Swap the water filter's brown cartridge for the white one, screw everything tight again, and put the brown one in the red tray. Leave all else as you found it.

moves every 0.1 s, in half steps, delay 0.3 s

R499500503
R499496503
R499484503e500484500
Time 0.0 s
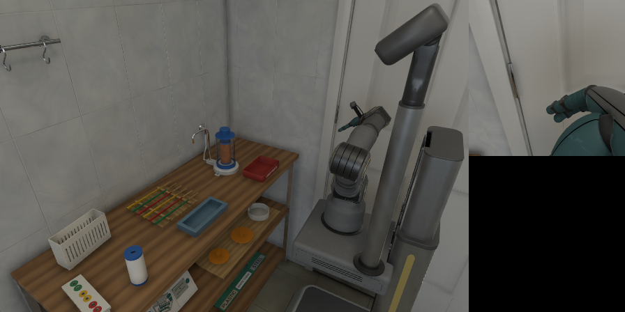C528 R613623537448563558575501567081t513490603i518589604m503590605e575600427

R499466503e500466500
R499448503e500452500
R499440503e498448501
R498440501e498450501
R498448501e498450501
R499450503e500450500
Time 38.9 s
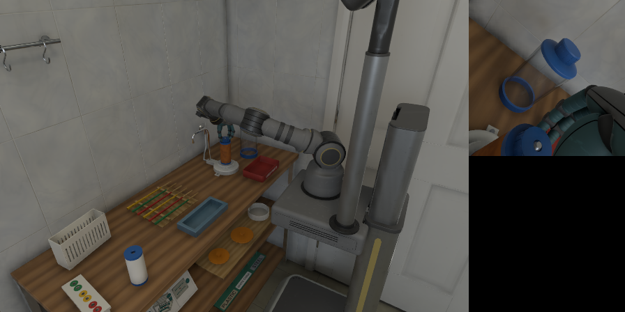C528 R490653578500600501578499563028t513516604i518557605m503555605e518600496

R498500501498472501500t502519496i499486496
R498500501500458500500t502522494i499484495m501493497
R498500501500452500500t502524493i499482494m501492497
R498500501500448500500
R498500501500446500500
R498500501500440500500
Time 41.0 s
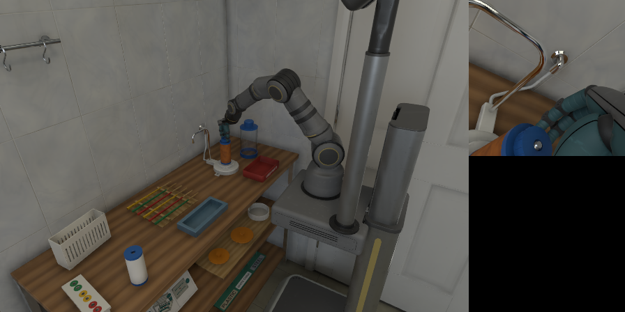C528 R489653579500600500456500590028t512516604i519558605m503556605e541569498

R500502500499576498500t500498500i501501500m500502500
R499498503500596500500t500495500i500506500m500506500e407586430
R499496503503604501500t500491500i499512499m501514499
R499496503503606501500t501487500i498517499m501518499
R505498504502600499500t501491500i499511499m500513499
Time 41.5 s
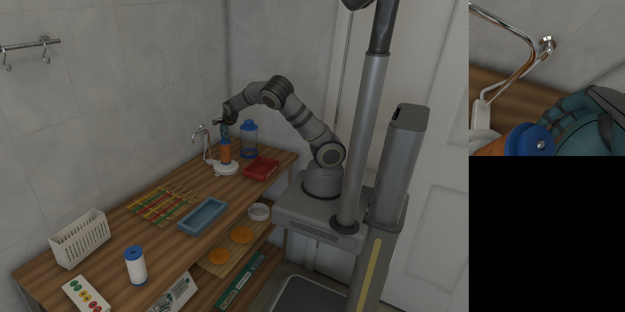C528 R489653578501600499483501598034t512514604i520561606m503560606e535573493

R527500515502570499500i499505500m500506500
R548500526t500499500
R554498532500510500500
R541498530m500499500
R525498532t500505501
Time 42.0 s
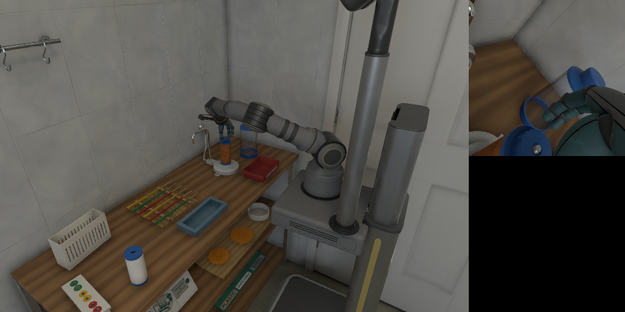C528 R491653580500600500550500587062t513502604i518577605m504577605e520592488

R511500537
R497500536t505507501
R483500532t508508501
R471500523t511506501
R464500513t514503501
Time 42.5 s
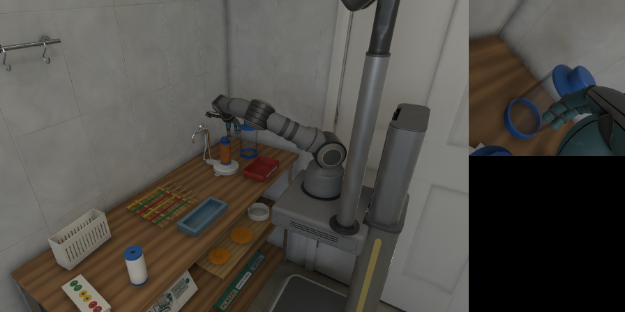C528 R498653586500600500552500586065t506498604i518576605m504577605e521591492

R462502498t514498501
R468502483t511493500
R477502471t506490500
R489502467t501489500
R502500467t497488500
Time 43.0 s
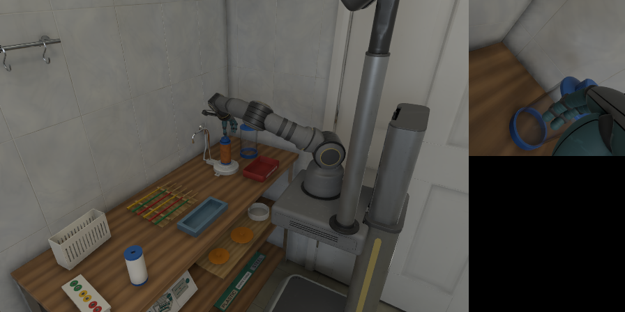C528 R493652590500600500552500586052t517512605i518576605m504577605e520595498

R514500472t493489499
R525500479t491492499
R533500489t489496499
R534498504t491501500
R532498517t490504500
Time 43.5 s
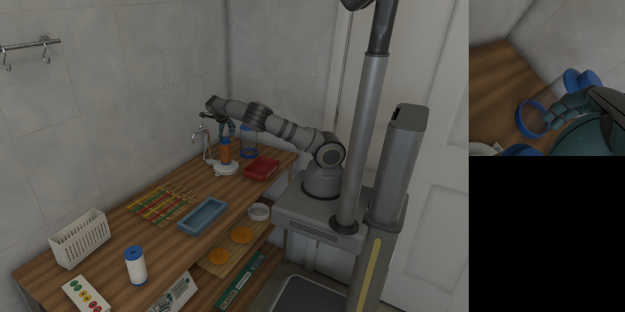C528 R492653583500600500552500585066t523498604i518576605m504577605e520594493

R524498528t492507500
R515498535t495509501
R499498535t500509501
R486500533t504508501
R476500522t507507501
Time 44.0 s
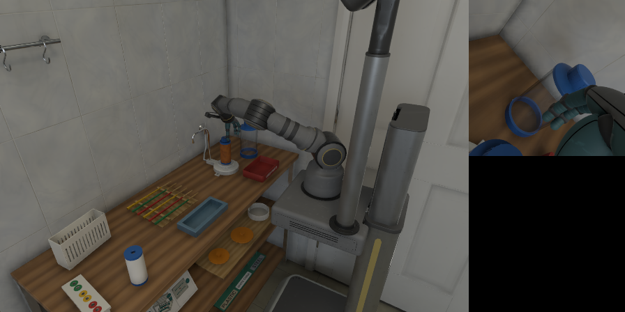C528 R498652585500600500552500586067t506497603i518576605m504577605e521591492

R468502513t510504501
R462502498t512500501
R465502487t512495501
R472502474t511490501
R483504466t507485501
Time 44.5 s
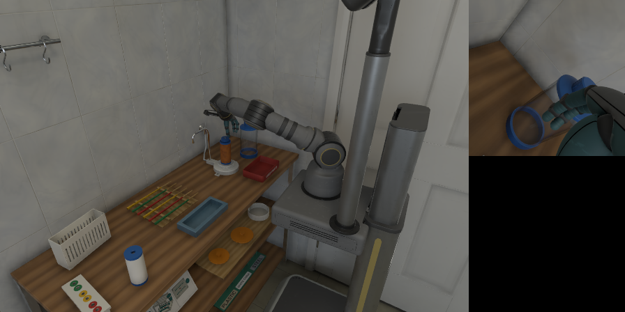C528 R494652590500600500552500586051t508513604i518576605m504577605e521594498

R498502462t501482500
R511500466t496483499
R524500478t491487498
R533500489t490493499
R533500502t491499500
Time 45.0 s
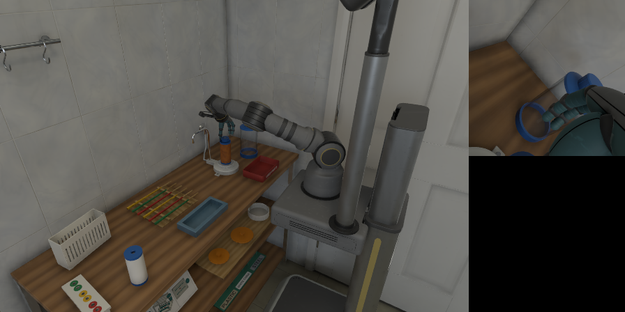C528 R491652584500600500552500585064t524500604i518576605m504577605e520593493

R530498513t492503500
R522498524t494506501
R516498533t496509501
R501500536t500509501
R489500534t504510501
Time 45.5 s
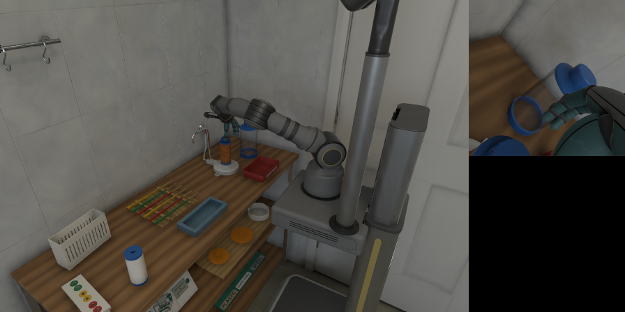C528 R497652583500600500552500586072t511492603i518576605m504577605e521590491

R475500525t507509501
R467500514t511506501
R462502501t514502501
R464502488t514496501
R470504475t511491501
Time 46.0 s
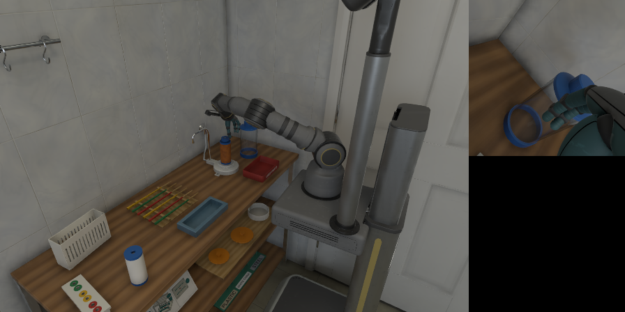C528 R497652589500600500551500586057t502506603i518576605m504577605e521592496

R482504467t507487501e493502474
R496504463t502484500e493498467
R511502466t496484500
R523502476t495486499
R532500487t492492499
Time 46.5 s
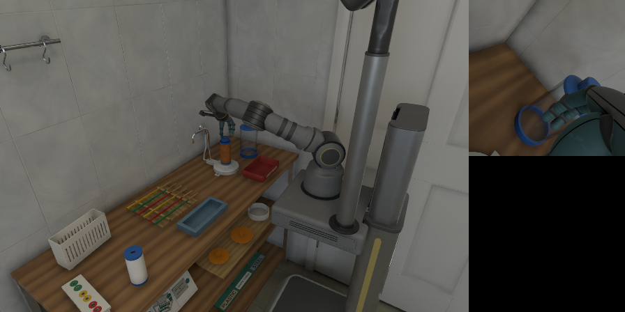C528 R491652586500600500552500586054t524510604i518576605m504577605e520594496

R532498501t492498500
R530498513t490503500
R522500524t492506501
R513500532t496508501
R498500533t500507501
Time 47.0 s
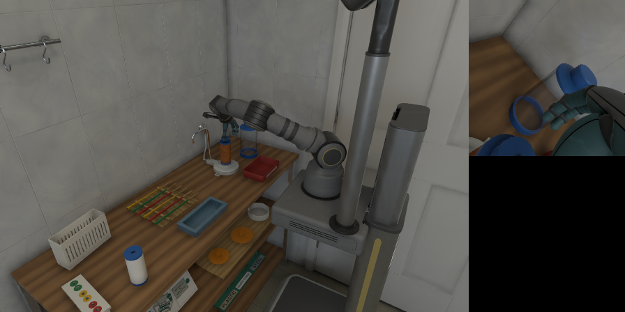C528 R496652582500600500551500586072t515492603i518576605m504577605e521591490

R487500530t503507501
R477500524t506505501
R468502513t509502501
R465502499t510497500
R467502486t507493500
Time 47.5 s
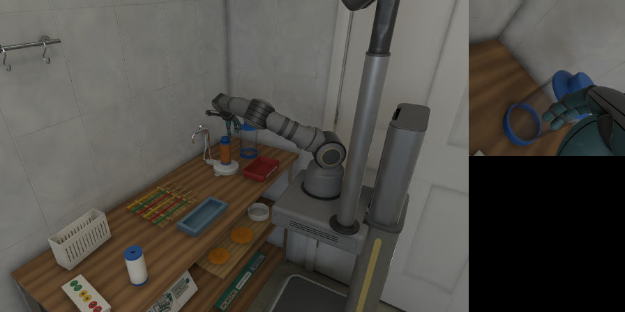C528 R498652589500600500551500586059t504505604i518576605m504577605e521592495

R475502475t504490500
R482502464t498498500i500497500m500497500
R488502449t493501500i500495500m500495500
R490500440i500495500m500495500
R496498452i500495500m500495500
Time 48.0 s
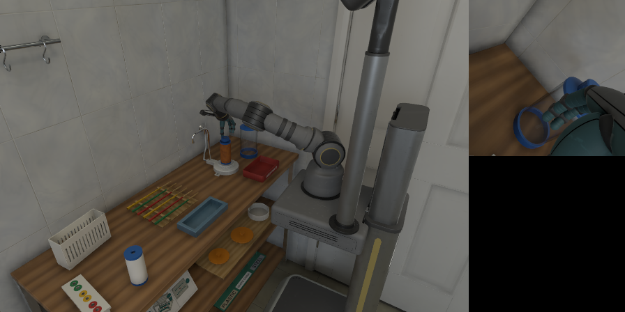C528 R491652588500600500552500586056t521508605i518576605m504576605e520595497

R500498475t495499500i500495500m500495500
Rt499502500i500498500m500499500
Rt500508499i500495500m500498500
Rt499504500m500496500
Rt499504500i500495500
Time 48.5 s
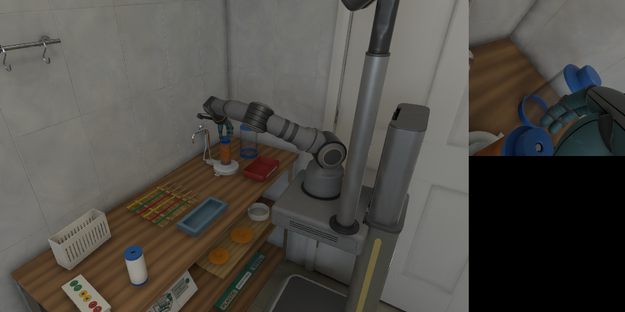C528 R489652578500600500552500586047t513509605i518569605m504569605e520593489

Rt500504500i500495500m500495500
Rt500504500i500495500m500495500
Rt500499500i500495500m500495500
R501500502i500495500m500495500
Ri500499500m500495500
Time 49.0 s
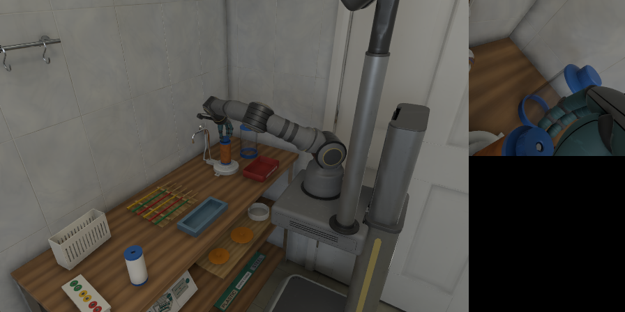C528 R489652578500600500551500586034t513515605i518562605m504563605e520593489

Ri500501500m500495500
Rm500495500
Rt500506499i500496499m500500499
Rt501511499i500492499m500499499
R500500500500494500500t500510499i500493499
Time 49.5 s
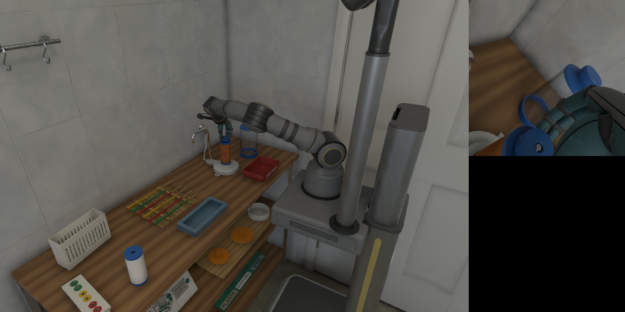C528 R489652578500600500551500586033t513513605i518560605m504558605e520593489

R500498500500464500500t501510499m500497499
R500496500500432500500t501511498i499492498m500496499
R500494500500424500500t501512498
R500492500500440500500t501514497i499491497m500495498
R500494500500466500500t501515496i500489497
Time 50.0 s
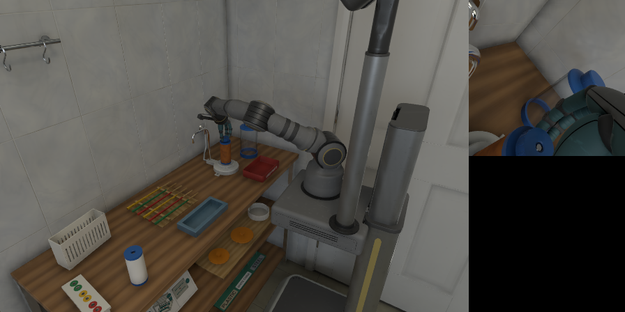C528 R489652578500600500541500591030t512516605i518558605m504558605e521591488

Rt501513497i500491497
R500500500500496500500t501512498i500492498m500497499
hold
hold
hold
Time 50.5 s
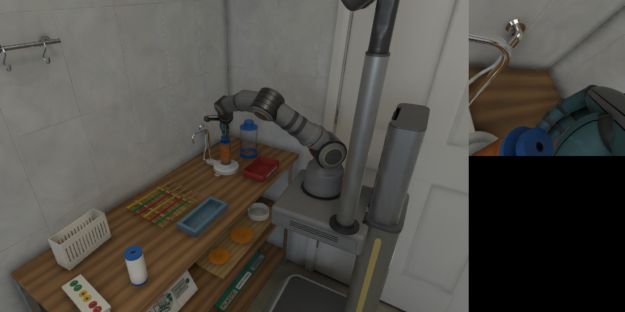C528 R489651578500600500507500600029t513516604i518558605m504557605e527581487

hold
R502478499500504500500
R502460492500510500500
R509458466500516500500
R513476436500520500500
R518502408500522500500e509500420
R519526394500526500500t501513497i499491498m500496499
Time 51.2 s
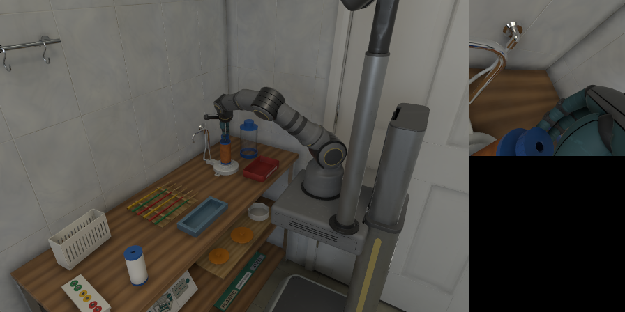C528 R489647577500600500511500599029t513516604i518558605m504558605e528580484

R521550393499528498500t501515497i499489498m500495499
R519566398499528498500t501517496i500488497
R519582410499528498500
R516592421498528501500t501514497i500490497
R514604438498528501500t501511498i499492498m500496499
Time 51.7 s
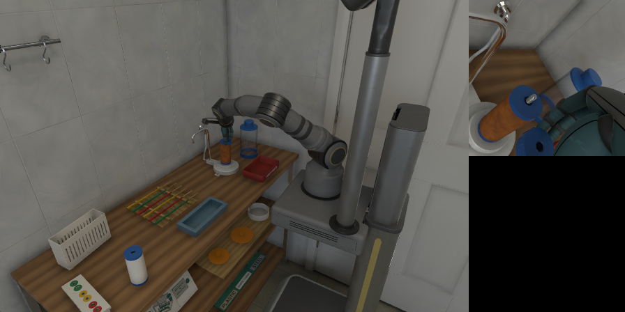C528 R493649558500600501527499596029t513516604i517558605m503558605e530580469

R510612451498528501500
R509614466499528498500
R506608478499526498500t501514498i500491498
R503588489500520500500t501515497i500490497m501495498
R503564496498514501500t501517496i500489497
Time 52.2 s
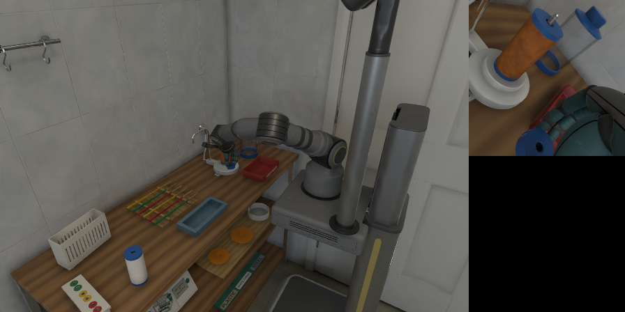C528 R496670541500600500547500588029t512516604i518558605m503557605e527591458

R500542500498508501500
R501530502500506500500t501511498i499493498m500497499
R501518502500504500500t500504500i500498500m500499500
Rt500499500i500501500m500501500
R501502502t500499500i500501500
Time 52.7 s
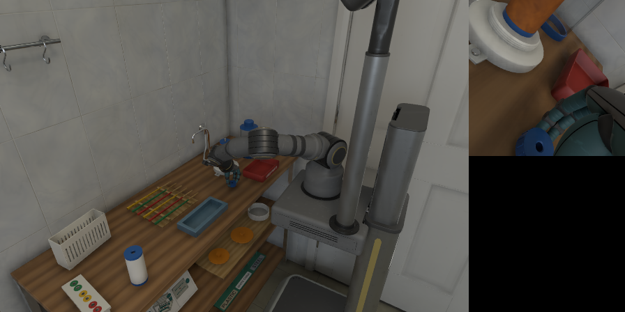C528 R497689538500600500560500580029t512516604i518557605m504557605e522602460

Rt500499500i500502500m500502500
Rt500498500i500502500m500503500
Rt501495500i500507500m500507500
Ri500507500m500508500
Rt501498500
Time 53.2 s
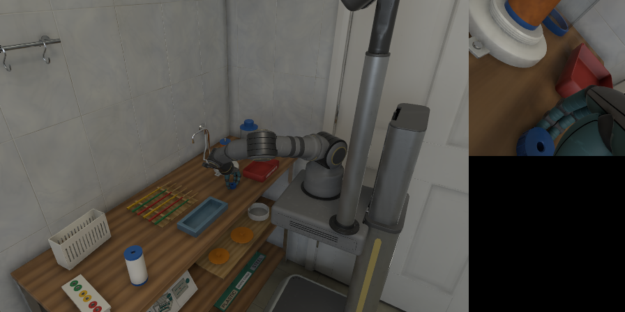C528 R497691538500600500561500579033t512514605i518560605m504559605e521604460

Rt500501500
hold
hold
hold
hold
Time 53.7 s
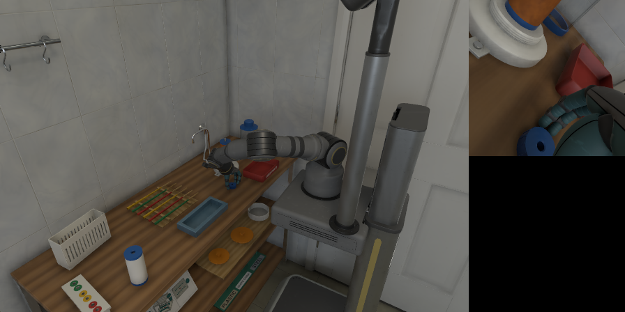C528 R497691538500600500561500579044t513511605i518567605m504568605e521604460

R499500503
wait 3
R500470500502500504500t500498500i500503500m500502500
R501440502506502506500
R503410505512508514500t500492500i500508500m500508500
R506396511519514522500t500488500i500512500m500512500
R505390522524516528500t500488500i499512500m500512500e538464461
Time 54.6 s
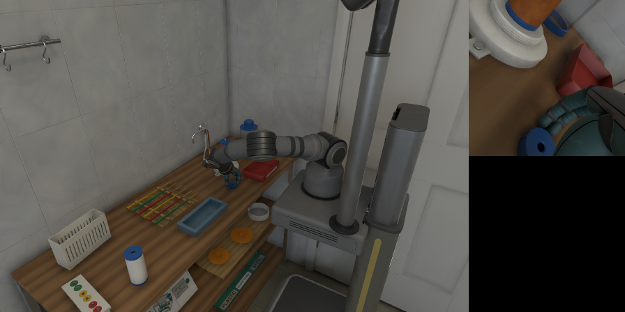C528 R497690538500600500561500579044t513511605i518567605m504568605e521603460

R505392534525518529500e532474467
R504398548527518528500t500496500
R501406561529518528500
R498418574531518527500
R497434586531518527500
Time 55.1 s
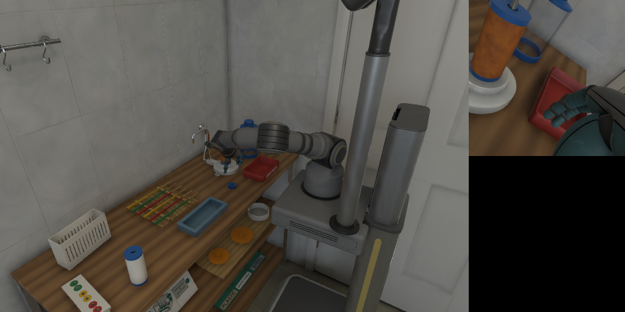C528 R497668542484598515568500573071t512498605i518582605m504581605e529594453

R492456598532518526500
R490482602531516524500
R484516591530516522500
R480542572527514520500t500502500i500498500m500497500
R482558551518510513500t500504500i500495500m500495500
